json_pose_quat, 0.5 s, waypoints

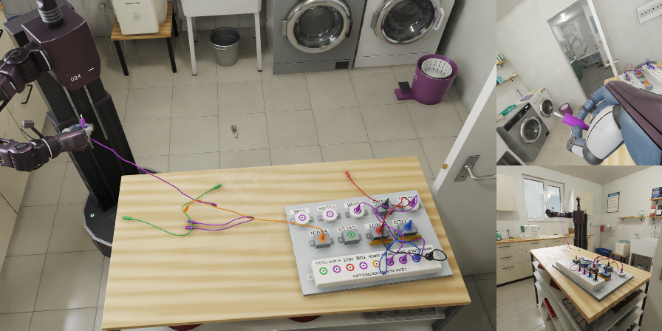R 433 -145 443, -59 71 -37, 75 66 8, 1, tips 14 29 90, 16 47 91, 6 38 52, -9 36 47, -18 35 42. Base. Camera 1456 -396 1427, -46 40 -79, 68 73 -3
{"arm": {"position": [0.433, -0.145, 0.443], "rotation": [0.496, -0.320, -0.764, -0.259], "gripper": 0.001, "thumb": [0.014, 0.029, 0.090], "index": [0.016, 0.047, 0.091], "middle": [0.006, 0.038, 0.052], "ring": [-0.009, 0.036, 0.047], "little": [-0.018, 0.035, 0.042]}, "base": [0.000, 0.000, 0.000]}

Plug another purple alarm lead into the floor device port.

{"arm": {"position": [0.446, -0.092, 0.569], "rotation": [0.681, -0.344, -0.572, -0.302], "gripper": 0.000, "thumb": [0.017, 0.044, 0.081], "index": [0.019, 0.032, 0.081], "little": [-0.018, 0.034, 0.043]}}
